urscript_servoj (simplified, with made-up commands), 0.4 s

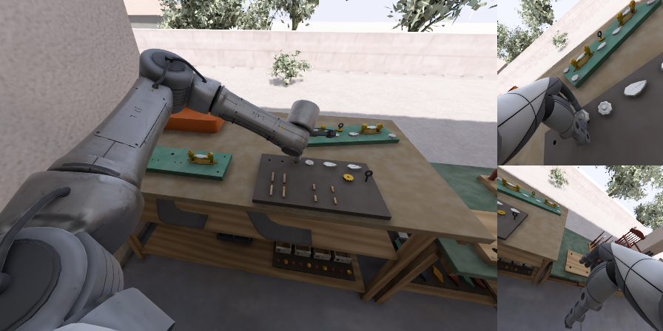R joints 16 136 -14 127 110 -36 35, 501 -452 254, 0 0 -100, 100 0 0, 104, tips 9 -10 133, 25 112 135, 7 113 135, -11 113 131. L joints 94 52 -103 104 57 -66 103, 736 178 44, 0 0 -100, -94 -33 0, 12, tips 16 -31 122, 18 -69 123, 7 -48 71, -11 -46 63. Torso joints 570. Base. Head 29 39. Camera 129 41 481, 68 38 -63, 49 -87 0
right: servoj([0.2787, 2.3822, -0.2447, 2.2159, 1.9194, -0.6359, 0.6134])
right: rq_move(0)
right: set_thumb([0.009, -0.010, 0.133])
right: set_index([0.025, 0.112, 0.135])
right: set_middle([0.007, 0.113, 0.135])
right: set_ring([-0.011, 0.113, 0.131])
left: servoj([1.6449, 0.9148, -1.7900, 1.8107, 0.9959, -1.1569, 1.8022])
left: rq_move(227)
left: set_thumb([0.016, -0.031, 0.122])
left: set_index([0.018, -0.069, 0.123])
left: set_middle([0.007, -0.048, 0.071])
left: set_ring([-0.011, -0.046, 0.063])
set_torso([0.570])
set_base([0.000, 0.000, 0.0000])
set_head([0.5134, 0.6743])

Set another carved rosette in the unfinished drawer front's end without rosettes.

left: servoj([1.6604, 0.9222, -1.7790, 1.8150, 1.0180, -1.1687, 1.7855])
left: rq_move(255)
left: set_thumb([0.016, -0.038, 0.120])
left: set_index([0.019, -0.064, 0.121])
left: set_middle([0.007, -0.048, 0.069])
left: set_ring([-0.011, -0.047, 0.061])
set_base([0.000, 0.000, -0.0001])
set_head([0.5107, 0.6748])
